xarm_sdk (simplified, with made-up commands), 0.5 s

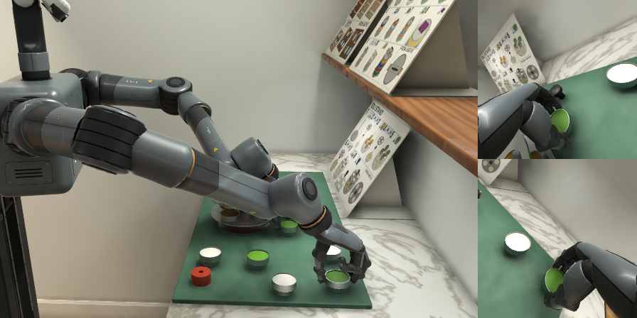R 678 -359 46, 0 0 -100, 100 0 0, 47, tips 16 13 124, 26 76 125, 6 77 124, -13 40 67. L 643 -106 47, 1 0 -100, -94 -35 -1, 46, tips 17 -14 124, 26 -76 125, 6 -78 124, -13 -40 67. Base. Camera 344 -1139 561, 15 94 -31, 99 -16 0
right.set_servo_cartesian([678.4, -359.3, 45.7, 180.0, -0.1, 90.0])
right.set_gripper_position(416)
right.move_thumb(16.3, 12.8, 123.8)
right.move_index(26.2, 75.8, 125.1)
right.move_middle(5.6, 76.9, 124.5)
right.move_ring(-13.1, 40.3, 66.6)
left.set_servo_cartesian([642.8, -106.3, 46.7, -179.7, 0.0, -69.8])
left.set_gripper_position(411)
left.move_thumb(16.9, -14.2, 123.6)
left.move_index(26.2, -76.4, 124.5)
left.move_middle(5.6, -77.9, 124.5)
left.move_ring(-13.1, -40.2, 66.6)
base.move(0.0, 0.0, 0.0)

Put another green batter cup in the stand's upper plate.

right.set_servo_cartesian([678.5, -359.6, 44.0, 180.1, -0.2, 90.0])
right.set_gripper_position(253)
right.move_thumb(18.5, 35.8, 119.5)
right.move_index(25.1, 64.9, 122.5)
right.move_middle(5.6, 64.6, 121.4)
right.move_ring(-13.1, 40.4, 62.5)
left.set_servo_cartesian([642.7, -106.2, 56.9, -180.2, 0.3, -70.6])
left.set_gripper_position(252)
left.move_thumb(18.8, -37.8, 119.2)
left.move_index(25.2, -65.2, 122.6)
left.move_middle(5.6, -65.1, 121.4)
left.move_ring(-13.2, -40.2, 61.0)
base.move(0.2, 0.0, 0.0)
